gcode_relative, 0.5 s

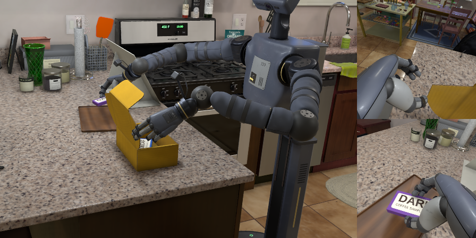R 657 -377 101, 45 7 -89, 27 -96 6, 47, tips 16 15 124, 24 74 125, 6 79 126, -10 42 56, -22 42 51. L 682 249 189, 39 -59 -71, -83 -55 0, 43, tips 15 -18 124, 24 -75 126, 6 -76 125, -10 -40 66, -21 -39 60. Base. Camera 1084 1506 735, -36 -86 -35, -93 36 6

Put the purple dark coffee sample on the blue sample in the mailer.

T1 G91 G1 X-35.5 Y133.5 Z23.5 A0.3 B0.0 C16.9 S31.7
T2 G91 G1 X0.0 Y0.0 Z0.0 A0.0 B0.0 C0.0 S42.7
